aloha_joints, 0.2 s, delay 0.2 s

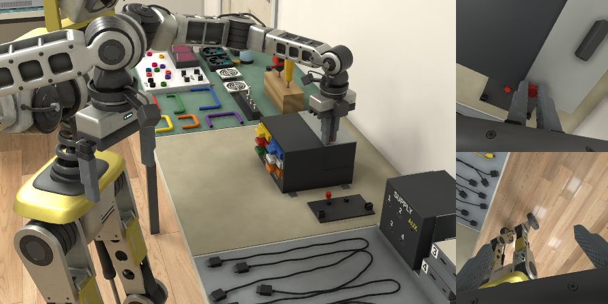R joints 11 115 16 118 -54 100 -131, 290 -350 413, 0 0 -100, -29 -96 0, 110. L joints 66 54 -67 79 -104 90 -20, 500 361 144, 0 0 -100, 67 74 0, 12. Torso joints 473. Base. Camera 691 -1079 931, -26 82 -50, 95 31 1
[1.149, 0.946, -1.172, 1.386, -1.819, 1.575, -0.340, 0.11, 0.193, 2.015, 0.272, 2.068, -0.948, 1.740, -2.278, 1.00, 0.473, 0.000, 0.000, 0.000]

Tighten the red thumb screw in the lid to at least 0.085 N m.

[1.176, 0.959, -1.218, 1.393, -1.795, 1.553, -1.309, 0.06, 0.194, 2.015, 0.272, 2.068, -0.948, 1.741, -2.278, 1.00, 0.473, 0.000, 0.000, 0.000]
